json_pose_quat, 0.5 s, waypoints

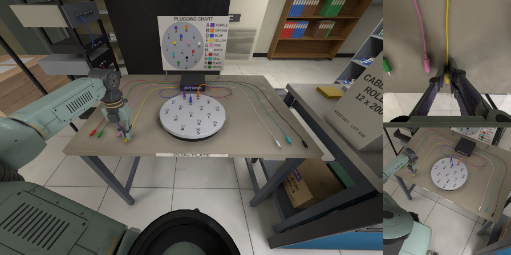R 685 224 839, -10 1 -100, -12 -99 1, 11. Base. Camera 236 -10 1302, 70 -9 -71, -12 -99 0
{"arm": {"position": [0.685, 0.224, 0.839], "rotation": [0.000, -0.997, 0.061, 0.050], "gripper": 0.011}, "base": [0.000, 0.000, 0.000]}

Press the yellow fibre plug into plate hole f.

{"arm": {"position": [0.689, 0.220, 0.869], "rotation": [0.000, -0.997, 0.077, 0.020], "gripper": 0.000}}
